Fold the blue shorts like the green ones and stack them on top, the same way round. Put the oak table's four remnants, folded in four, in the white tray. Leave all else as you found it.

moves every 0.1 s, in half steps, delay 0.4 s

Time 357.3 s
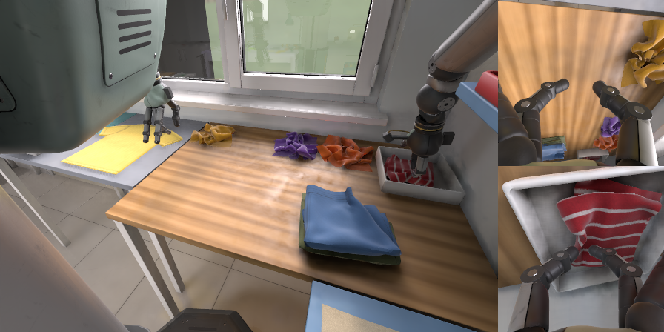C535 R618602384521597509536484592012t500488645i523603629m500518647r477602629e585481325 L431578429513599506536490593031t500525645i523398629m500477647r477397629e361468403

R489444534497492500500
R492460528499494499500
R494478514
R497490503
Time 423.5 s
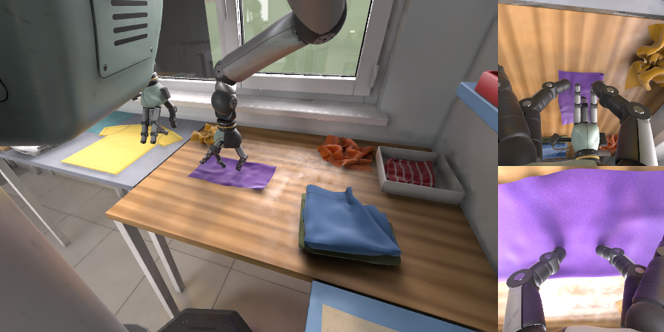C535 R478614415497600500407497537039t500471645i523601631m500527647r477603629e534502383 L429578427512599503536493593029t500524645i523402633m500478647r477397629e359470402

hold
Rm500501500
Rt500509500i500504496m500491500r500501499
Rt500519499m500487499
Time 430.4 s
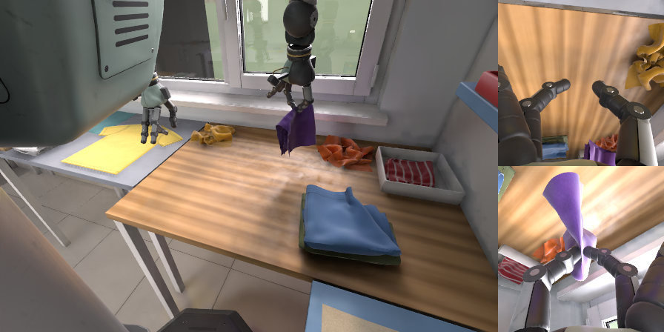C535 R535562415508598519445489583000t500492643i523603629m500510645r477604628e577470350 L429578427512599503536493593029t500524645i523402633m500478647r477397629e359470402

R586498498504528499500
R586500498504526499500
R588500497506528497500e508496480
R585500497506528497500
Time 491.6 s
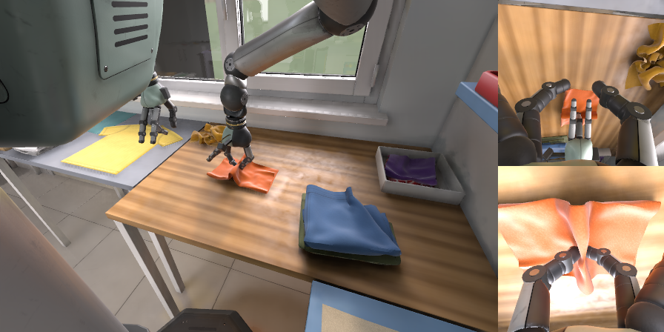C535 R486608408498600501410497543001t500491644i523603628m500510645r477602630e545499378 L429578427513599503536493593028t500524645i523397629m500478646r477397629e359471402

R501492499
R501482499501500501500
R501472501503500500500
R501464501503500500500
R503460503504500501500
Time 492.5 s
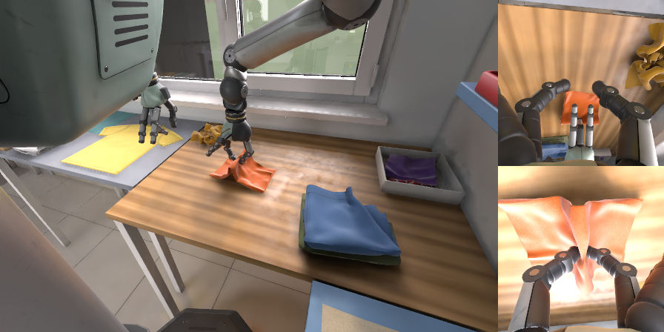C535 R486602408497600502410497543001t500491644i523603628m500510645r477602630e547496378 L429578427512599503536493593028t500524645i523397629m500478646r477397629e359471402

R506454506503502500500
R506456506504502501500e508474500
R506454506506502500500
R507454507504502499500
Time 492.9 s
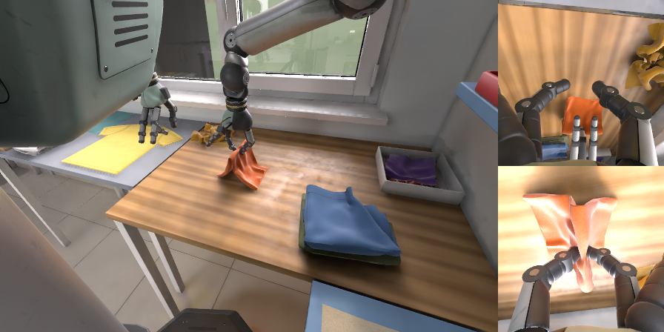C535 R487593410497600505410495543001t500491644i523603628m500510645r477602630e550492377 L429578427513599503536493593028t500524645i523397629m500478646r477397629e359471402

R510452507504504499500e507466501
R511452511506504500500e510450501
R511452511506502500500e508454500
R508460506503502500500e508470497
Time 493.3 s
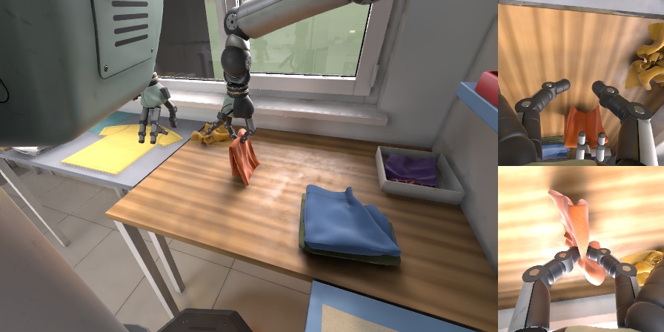C535 R488583412496600508410493544001t500491644i523603628m500510645r477602630e553486376 L429578427512599503536493593028t500524645i523397629m500478646r477397629e359471402

R507470504e503476500
R503484503
R500494500501500499500
hold
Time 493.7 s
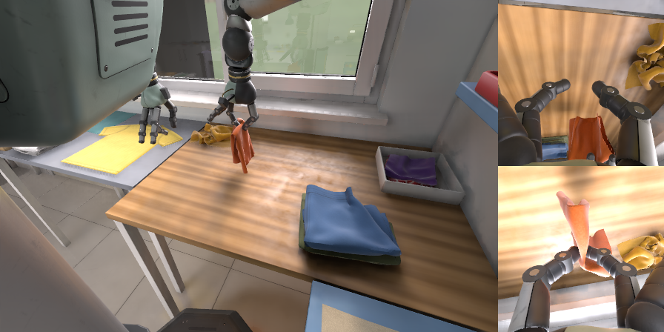C535 R491573414497599512411492545001t500491644i523603628m500510645r477602630e556477376 L429578427512599503536493593028t500524645i523397629m500478646r477397629e359471402

hold
hold
hold
hold
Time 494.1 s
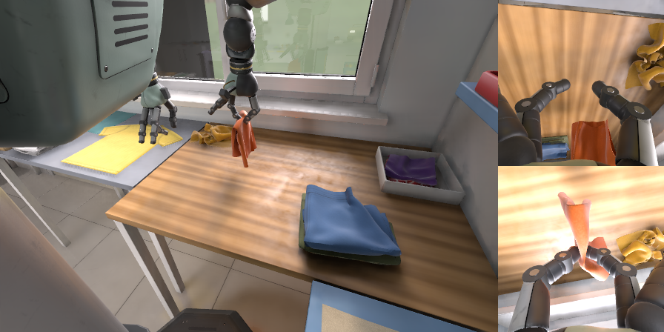C535 R492570415497599513412492546001t500491644i523603628m500510645r477602629e556474376 L429578427512599503536493593028t500524645i523397629m500478646r477397629e359471402

hold
hold
hold
hold
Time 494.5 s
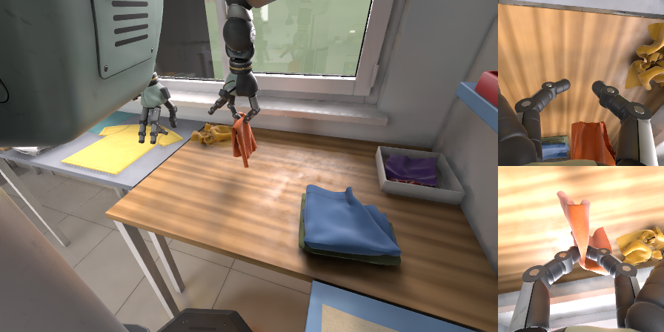C535 R492570415497599513411492546001t500491644i523603628m500510645r477602629e556474376 L429578427512599503536493593028t500524645i523397629m500478646r477397629e359471402

hold
hold
hold
hold
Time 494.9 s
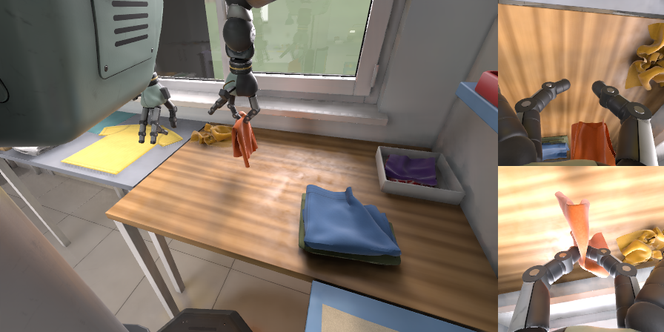C535 R492570415497599513412492546001t500491644i523603628m500510645r477602629e556474376 L429578427512599503536493593028t500524645i523397629m500478646r477397629e359471402

hold
hold
hold
hold
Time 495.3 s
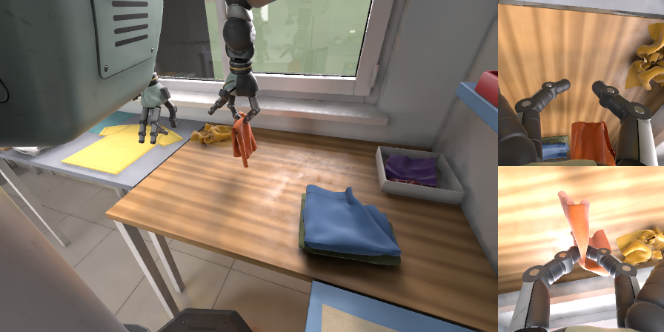C535 R492570415497599513411492546001t500491644i523603628m500510645r477602629e556474376 L429578427512599503536493593028t500524645i523397629m500478646r477397629e359471402

hold
hold
hold
R514494497501506501500
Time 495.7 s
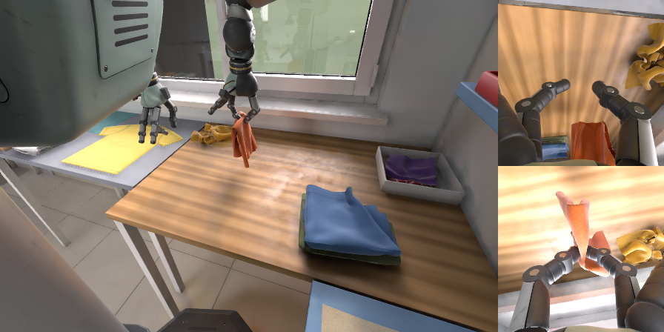C535 R492570415497599513411492546001t500491644i523603628m500510645r477603629e556474376 L429578427512599503536493593028t500524645i523397629m500478646r477397629e359471402

R530490496501512501500
R548484497503516500500
R561480496504520499500
R566480496503524497500e532472467 Le503502503
R569480496501524499500e531466466
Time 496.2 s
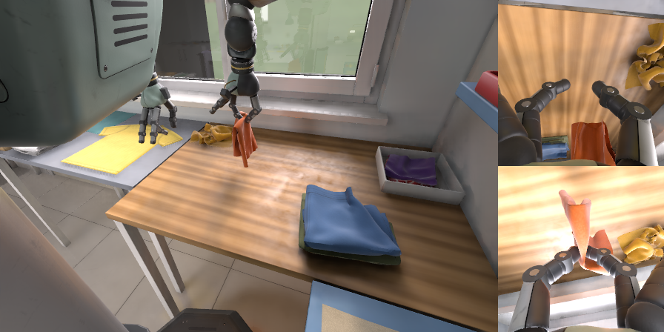C535 R494569415497599514413491549001t500491644i523603628m500510645r477603629e557474375 L429578427513599503536493593028t500524645i523397629m500478646r477397629e359471402

R568480497503524500500e531478463
R566482496503524500500
R565486494503524497500
R566484496503524497500
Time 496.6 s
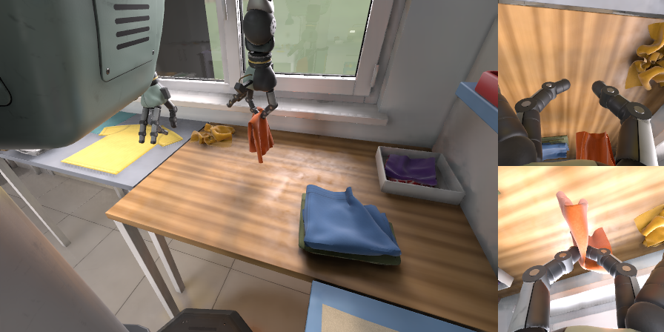C535 R509565415501599516423491563001t500491644i523603628m500510645r477603629e566469366 L429578427512599503536493593028t500524645i523397629m500478646r477397629e359471402

R565486497504524499500
R565488497504524499500
R565488497503524497500
R565490497501522499500
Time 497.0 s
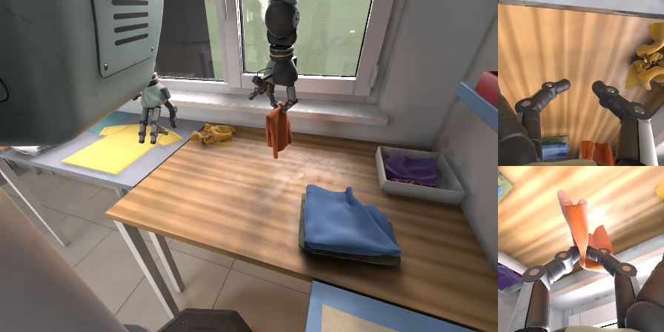C535 R523562414504598517434490574001t500491644i523603628m500510645r477603629e572467359 L429578427512599503536493593028t500524645i523397629m500478646r477397629e359471402

R566494496503524500500
R568496494504524499500
R569496496504524499500e511496472
R568496497504522499500
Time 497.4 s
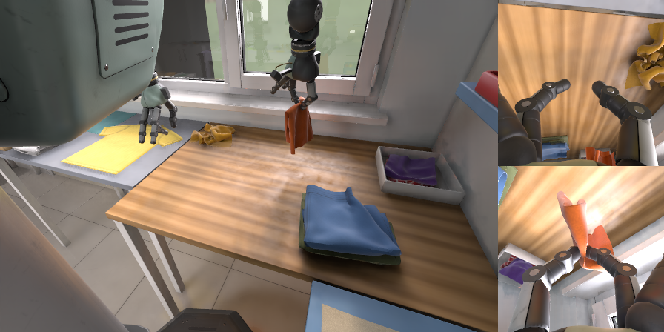C535 R537560414509598519448489585001t500491644i523603628m500510645r477603629e577467350 L429578427512599503536493593028t500524645i523397629m500478646r477397629e359471402

R569496498504522499500
R571498497504522499500
R572500496504522499500
R571500497504522499500
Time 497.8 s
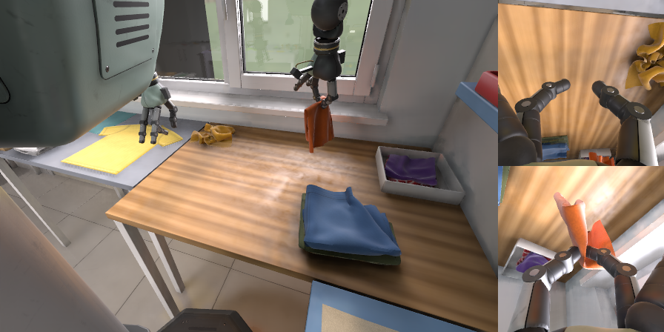C535 R553559414512597519464487592001t500491644i523603628m500510645r477603629e581468342 L429578427512599503536493593028t500524645i523397629m500478646r477397629e359471402

R574500497504524499500
R574498497504522499500
R572498498504522499500
R569500498504522499500
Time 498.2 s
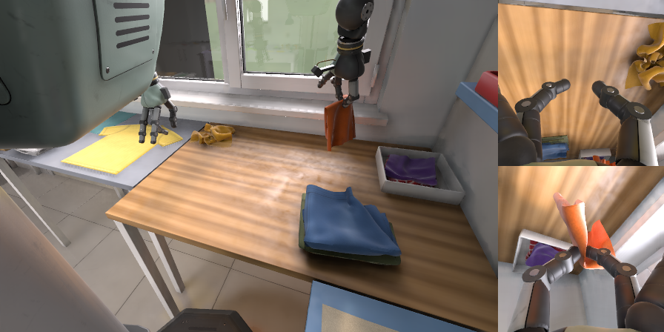C535 R569560414516597519480484597001t500491644i523603628m500510645r477603629e583468335 L429578427512599503536493593028t500524645i523397629m500478646r477397629e359471402

R566500496504522499500e499496501
R565500494504522499500
R564500496504522499500
R559502494504522499500
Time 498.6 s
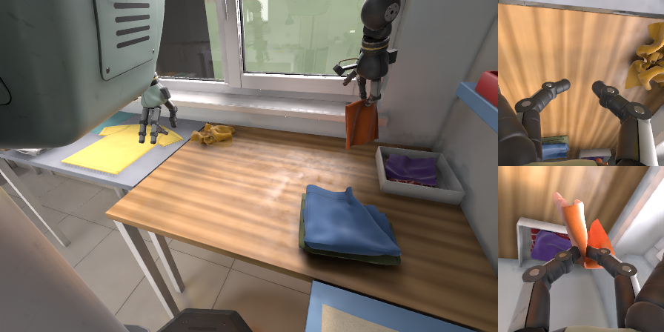C535 R586560414520596519496481598001t500491644i523603628m500510645r477603629e584469331 L429578427512599503536493593028t500524645i523397629m500478646r477397629e359471402

R552500496504522499500
R549500493503520500500
R545502491504514501500
R544502493506508500500
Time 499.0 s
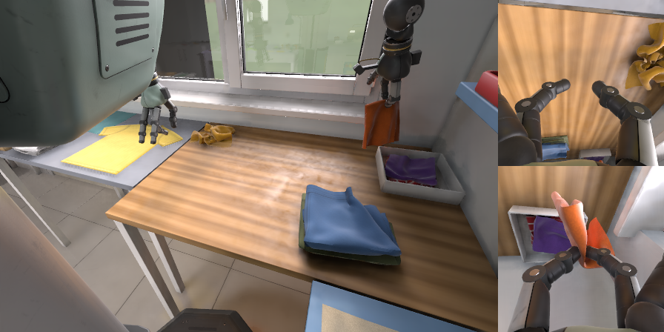C535 R601561413524596518513479597001t500491644i523603628m500510645r477603629e585469330 L429578427512599503536493593028t500524645i523397629m500478646r477397629e359471402

R542504491506506500500
R540506491504506501500
R538508493504508501500
R535510493503508500500
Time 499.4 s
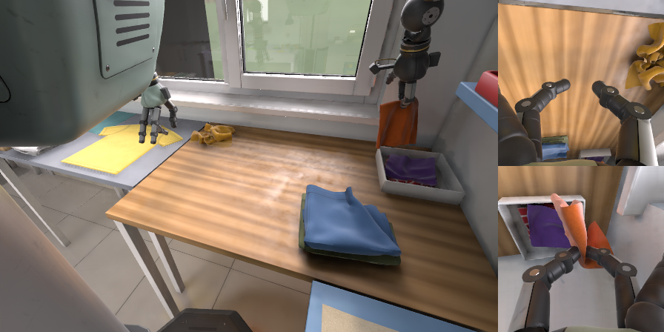C535 R612562412525595517525476594001t500491644i523603628m500510645r477603629e585470330 L429578427512599503536493593028t500524645i523397629m500478646r477397629e359471402

R531510491503506500500
R528510491504506501500
R523508491504506501500
R516506493503504500500
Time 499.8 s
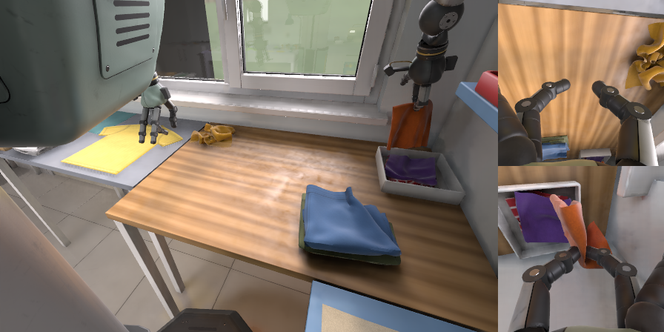C535 R621564411525595519530474592001t500491644i523603628m500510645r477603629e585471329 L429578427512599503536493593028t500524645i523397629m500478646r477397629e359471402

hold
R500498497
hold
hold
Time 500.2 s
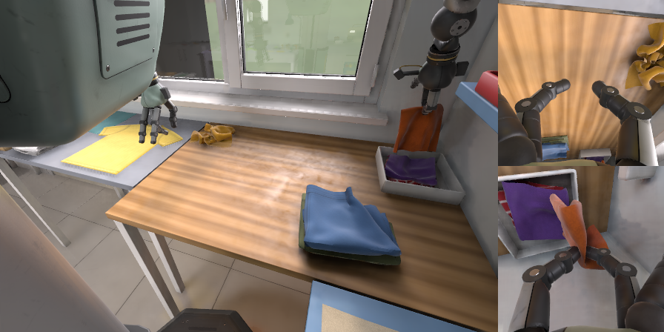C535 R627567409525595520534472590001t500491644i523603628m500510645r477603629e585472329 L429578427512599503536493593028t500524645i523397629m500478646r477397629e359471402

hold
hold
R497496497
R496494499
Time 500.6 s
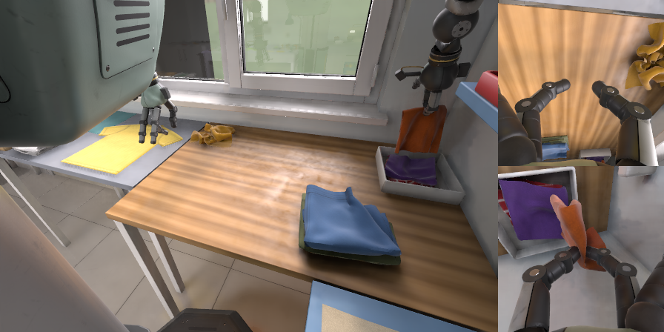C535 R628567409525595520535472589001t500491644i523603628m500510645r477603629e585472329 L429578427512599503536493593028t500524645i523397629m500478646r477397629e359471402

hold
hold
R497498497
hold
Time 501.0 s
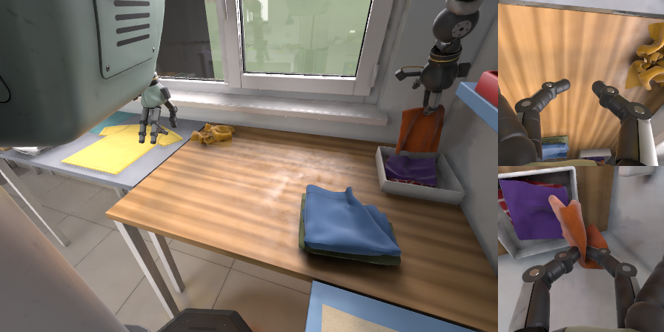C535 R628567409525595520535472589001t500491644i523603628m500510645r477603629e585472329 L429578427512599503536493593028t500524645i523397629m500478646r477397629e359471402

hold
hold
hold
hold
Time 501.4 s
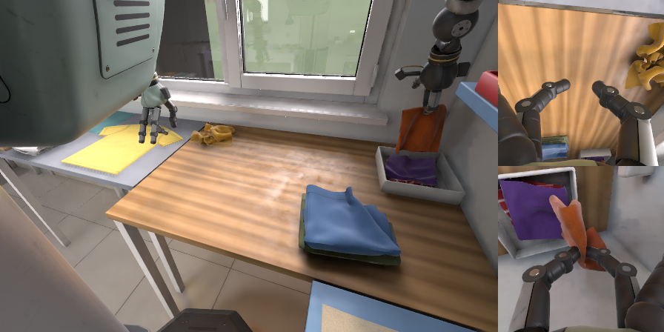C535 R628567409525595520535472589001t500491644i523603628m500510645r477603629e585472329 L429578427512599503536493593028t500524645i523397629m500478646r477397629e359471402

hold
R496502499500502500500
R496510499503504500500
R493518499504506499500
R493524499504508499500
R492526500504508499500
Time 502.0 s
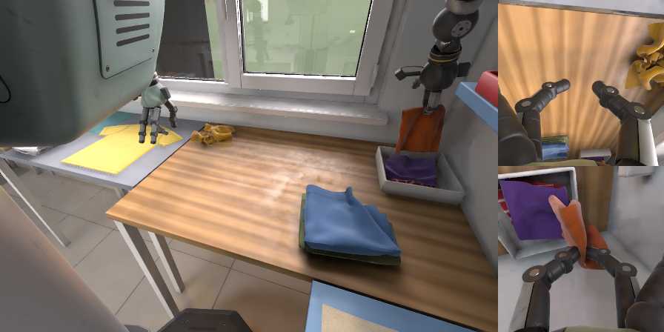C535 R628567409525595520535472589001t500491644i523603628m500510645r477603629e585472329 L429578427512599503536493593028t500524645i523397629m500478646r477397629e359471402

R494524500504506499500
R494522497504504499500
R494520494
R493518490503500497500
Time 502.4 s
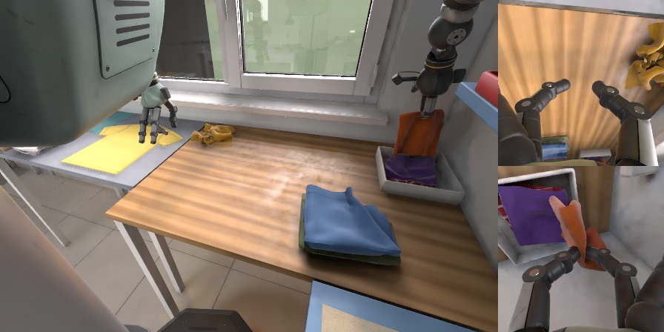C535 R627571410527594521538470587001t500491644i523603628m500510645r477603629e585473329 L429578427512599503536493593028t500524645i523397629m500478646r477397629e359471402

R490518484
R490518479503498497500
R489518477
R489518475500498497500
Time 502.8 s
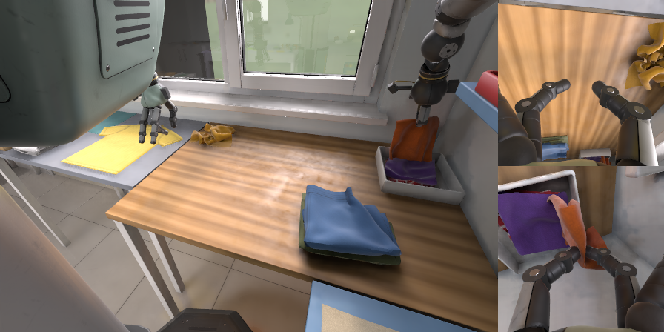C535 R626577409528593522541467585001t500491644i523603628m500510645r477603629e585475329 L429578427512599503536493593028t500524645i523397629m500478646r477397629e359471402

R489516477
R490516479499496499500
R490516479497496500500
R490516479497496500500
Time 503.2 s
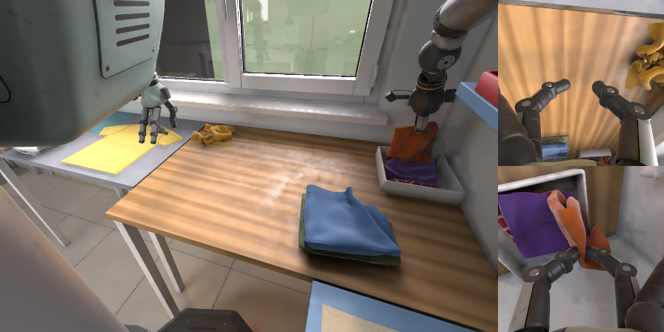C535 R625581406530593524540466585001t500491644i523603628m500510645r477603629e585476326 L429578427512599503536493593028t500524645i523397629m500478646r477397629e359471402

R489514477497498500500
R489514477496498501500
R490512479496496501500
R491510483
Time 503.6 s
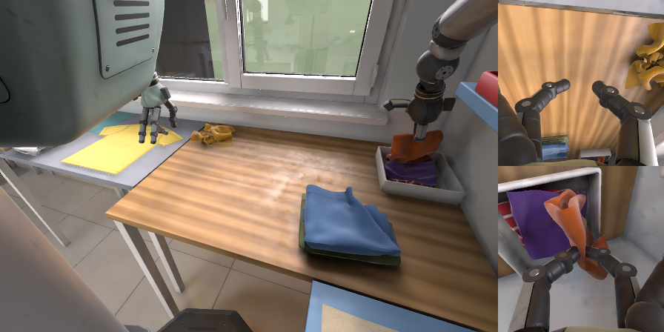C535 R623585401530593523537466586001t500491644i523603628m500510645r477603629e586477323 L429578427512599503536493593028t500524645i523397629m500478646r477397629e359471402

R493506487499498499500
R494502492
hold
hold
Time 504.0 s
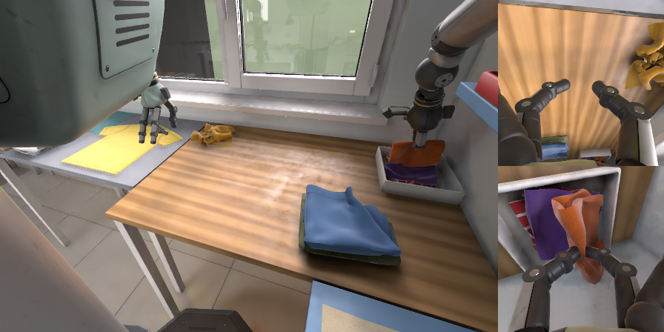C535 R621589397529593521536469588001t500491644i523603628m500510645r477603629e586477322 L429578427512599503536493593028t500524645i523397629m500478646r477397629e359471402

hold
hold
hold
R497500494499500501500
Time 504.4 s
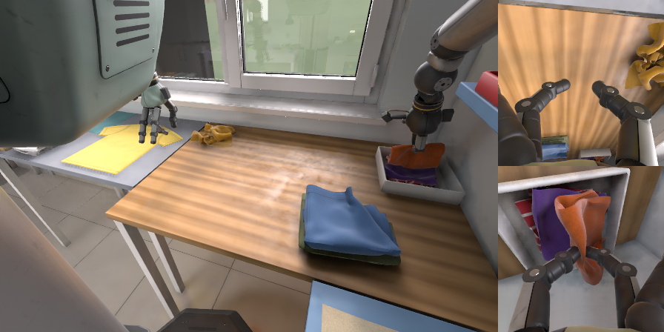C535 R620590395529593521535470589001t500491644i523603628m500510645r477603629e586477321 L429578427512599503536493593028t500524645i523397629m500478646r477397629e359471402

R496502490496500501500
R493506484493500501500
R491508483493500501500
R490508482493502501500
R490508482493502501500
R490510482492500503500
R491510480490500501500
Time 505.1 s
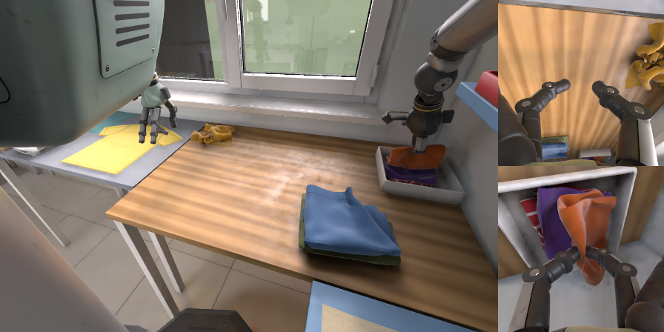C535 R619591394528594518535473590001t500491644i523603628m500510645r477603629e586477322 L429578427512599503536493593028t500524645i523397629m500478646r477397629e359471402

R491510480490500501500
R491510480492500503500
R491510480493500501500
R491510480492500500500e496498518
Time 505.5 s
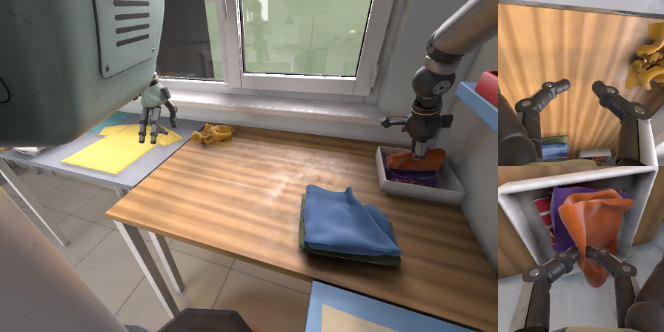C535 R618594390527596512536478591001t500491644i523603628m500510645r477603629e586478323 L429578427512599503536493593028t500524645i523397629m500478646r477397629e359471402

R490510482490500501500e494498520
R491508483492500503500
R491512480492500503500
R491510483492500503500
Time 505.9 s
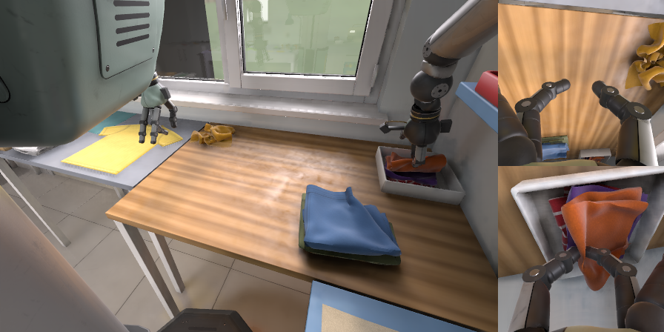C535 R616597385525597505536485592001t500491644i523603628m500510645r477603629e585479325 L429578427512599503536493593028t500524645i523397629m500478646r477397629e359470402

R493508487492500503500
R494506489494500503500
hold
hold
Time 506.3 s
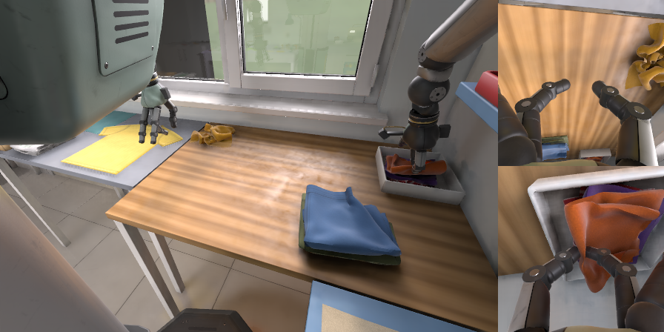C535 R615600382524597500536492593001t500491644i523603628m500510645r477603629e585479327 L429578427512599503536493593028t500524645i523397629m500478646r477397629e359470402

hold
hold
R499498499
hold
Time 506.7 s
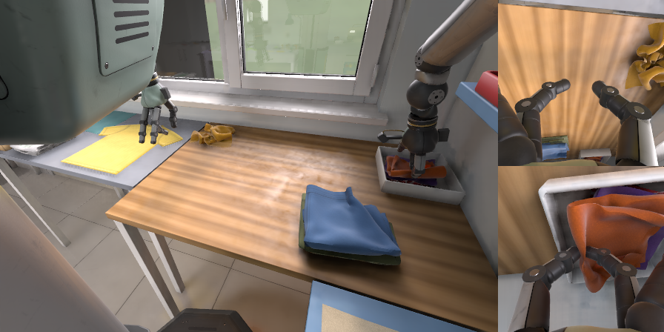C535 R614602380522598495536496593001t500491644i523603628m500510645r477603629e584480329 L429578427512599503536493593028t500524645i523397629m500478646r477397629e359470402

hold
R499502501
R500506503
R499506504
R500504503
hold
R499498499
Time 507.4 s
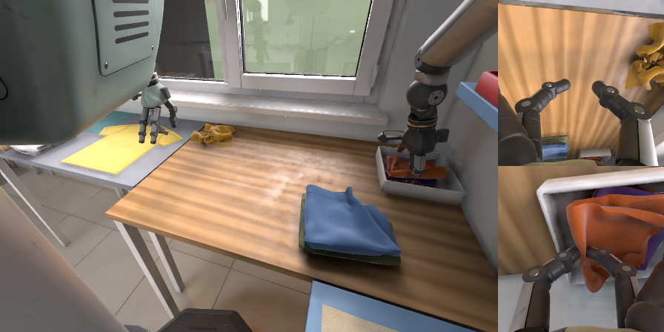C535 R614602380522598496536496593001t500491644i523603628m500510645r477603629e584480330 L429578427512599503536493593028t500524645i523397629m500478646r477397629e359470402

hold
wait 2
Rt500494501m500508501
hold
hold
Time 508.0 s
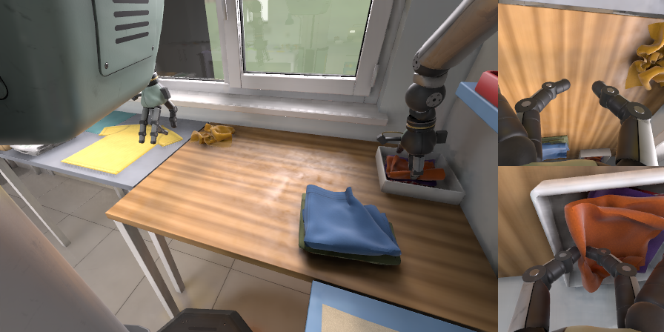C535 R614604381522598496536496593001t500491644i523603628m500510645r477603629e583481331 L429578427512599503536493593028t500524645i523397629m500478646r477397629e359470402

hold
hold
hold
hold
hold
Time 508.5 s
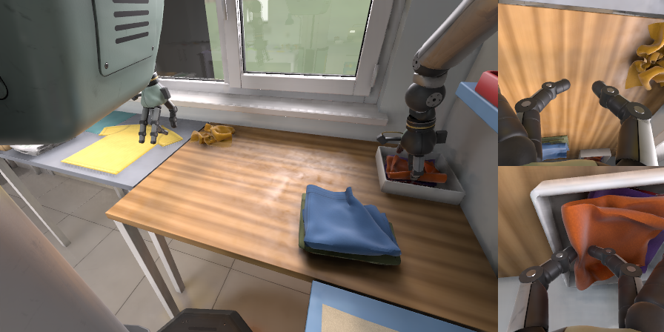C535 R614604381522598496536496593013t500486645i523603628m500517646r477603629e583481331 L429578427512599503536493593028t500524645i523397629m500478646r477397629e359470402

hold
hold
hold
R497494497
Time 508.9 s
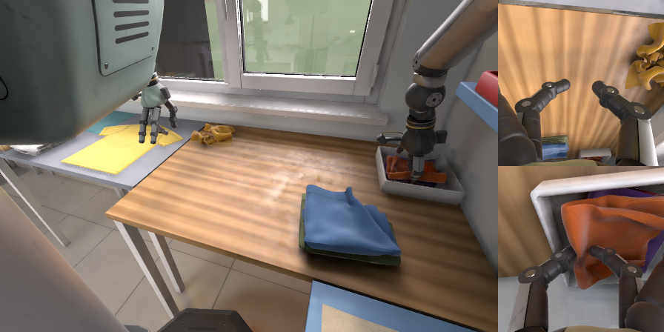C535 R614604381522598496536496593015t500485645i523603628m500518646r477603629e583481331 L429578427512599503536493593028t500524645i523397629m500478646r477397629e359470402

R497490497
R497484500
R497480500
R499476499
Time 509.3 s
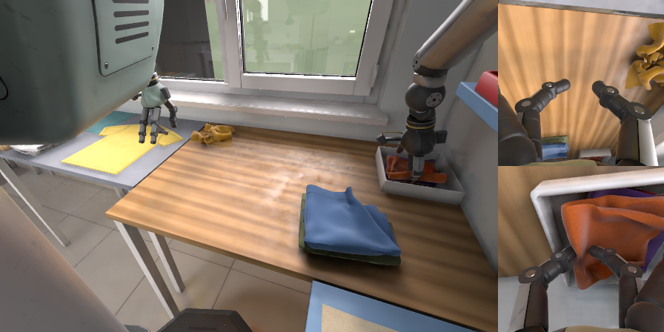C535 R614604381522598495536496593015t500485645i523603628m500518646r477603629e583481331 L429578427512599503536493593028t500524645i523397629m500478646r477397629e359470402

R499476499
R500476503
R503474508
R504474510
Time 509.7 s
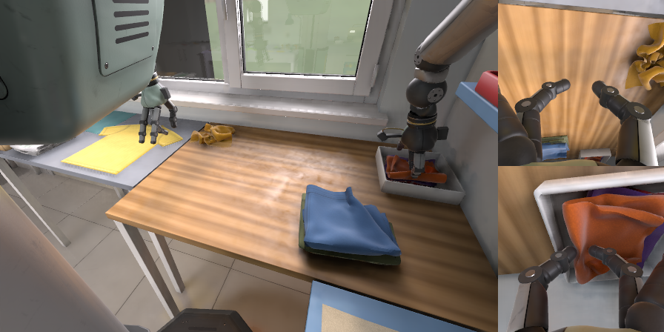C535 R614600381522598496536496593015t500485645i523603628m500518646r477603629e584480330 L429578427512599503536493593028t500524645i523397629m500478646r477397629e359470402

R506478511
R507480516500502497500
R510482521501500496500
R514484523501500496500
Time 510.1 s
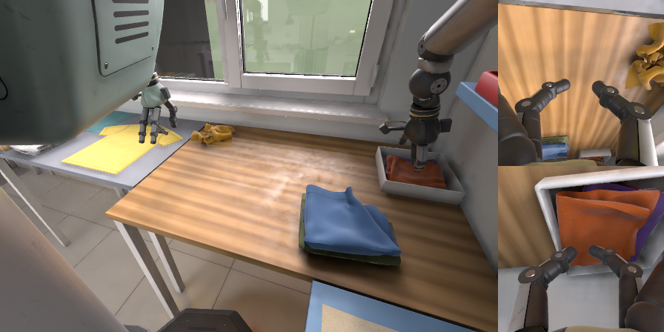C535 R615595383522598496536496593015t500485645i523603628m500518646r477603629e585479329 L429578427512599503536493593028t500524645i523397629m500478646r477397629e359470402

R516484524501500496500
R514488523
R510492516
R504494507501500499500
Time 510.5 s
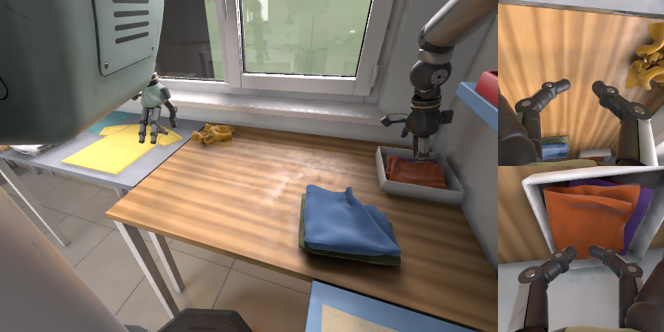C535 R617592387523597496536495593015t500485645i523603628m500518646r477603629e584478331 L429578427512599503536493593028t500524645i523397629m500478646r477397629e359470402

hold
R499496499
hold
R496496499t500501500i500499501m500499500r500499500
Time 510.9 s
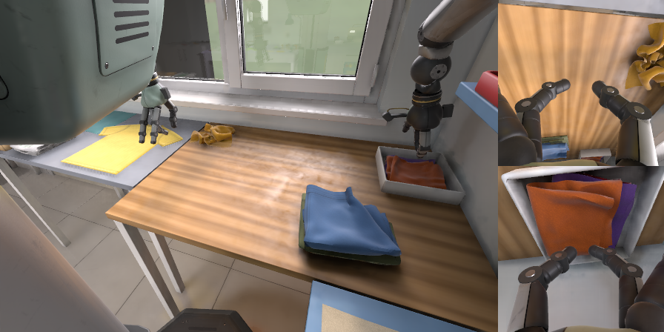C535 R620590391525597496536494593015t500485645i523603628m500518646r477603629e583479335 L429578427512599503536493593028t500524645i523397629m500478646r477397629e359470402

R484494501500496500500m500495500
R472488506501490499500
R458482509503484500500m500498500
R446480511504482501500t500505499i500498501m500494498r500503497
